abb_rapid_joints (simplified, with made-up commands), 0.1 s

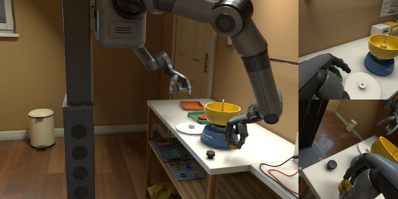R joints 64 57 -120 69 -17 49 46, 461 -245 838, -1 -1 -100, -34 94 0, 23, tips 17 27 123, 25 68 125, 6 66 124, -14 43 57. L joints 8 85 -63 123 8 -8 94, 388 190 929, -16 -52 -84, -98 18 7, 51, tips 17 0 124, 28 -92 125, 6 -44 75, -13 -41 66. Torso joints 801. Base. Camera -82 -1092 1248, 23 94 -25, 97 -22 3
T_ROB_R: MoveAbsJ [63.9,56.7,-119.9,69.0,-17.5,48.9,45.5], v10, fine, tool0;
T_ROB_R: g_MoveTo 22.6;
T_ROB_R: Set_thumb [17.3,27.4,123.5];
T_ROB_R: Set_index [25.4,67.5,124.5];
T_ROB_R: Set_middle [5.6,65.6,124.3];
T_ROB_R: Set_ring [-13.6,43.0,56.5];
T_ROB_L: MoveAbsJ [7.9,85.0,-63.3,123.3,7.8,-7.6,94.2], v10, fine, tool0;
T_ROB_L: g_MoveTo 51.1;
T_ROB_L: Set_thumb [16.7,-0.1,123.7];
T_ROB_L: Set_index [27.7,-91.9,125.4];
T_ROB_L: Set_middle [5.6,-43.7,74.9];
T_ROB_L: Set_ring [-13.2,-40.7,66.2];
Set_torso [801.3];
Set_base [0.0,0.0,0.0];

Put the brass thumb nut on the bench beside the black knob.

T_ROB_R: MoveAbsJ [57.0,55.2,-116.5,66.5,-12.1,42.3,45.4], v300, fine, tool0;
T_ROB_R: g_MoveTo 8.0;
T_ROB_R: Set_thumb [20.3,51.2,115.5];
T_ROB_R: Set_index [24.4,55.3,120.6];
T_ROB_R: Set_middle [5.6,53.8,119.4];
T_ROB_R: Set_ring [-13.5,43.1,56.5];
T_ROB_L: MoveAbsJ [7.8,84.8,-63.3,123.1,7.8,-7.5,94.1], v10, fine, tool0;
T_ROB_L: Set_thumb [16.9,-0.2,123.7];
T_ROB_L: Set_index [28.3,-92.0,125.4];
T_ROB_L: Set_middle [5.6,-43.7,75.0];
T_ROB_L: Set_ring [-13.3,-40.7,66.3];
Set_torso [802.3];
